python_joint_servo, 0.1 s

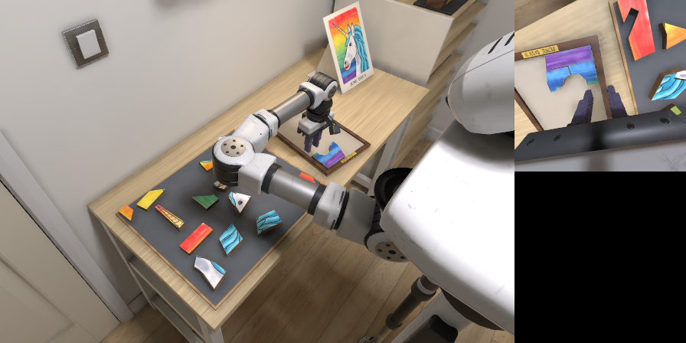R joints -22 94 88 115 86 90 93, 606 -259 65, 1 1 -100, 10 99 1, 28. Torso joints 529. Base. Camera 188 458 842, 45 -49 -74, -74 -67 0
arm.servo_j([-0.382, 1.638, 1.538, 2.002, 1.506, 1.578, 1.623])
arm.gripper.move(0.028)
torso.move(0.529)
base.move(0.000, 0.000, 0.000)

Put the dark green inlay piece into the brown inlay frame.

arm.servo_j([-0.482, 1.628, 1.523, 2.035, 1.502, 1.588, 1.604])
arm.gripper.move(0.058)
torso.move(0.531)
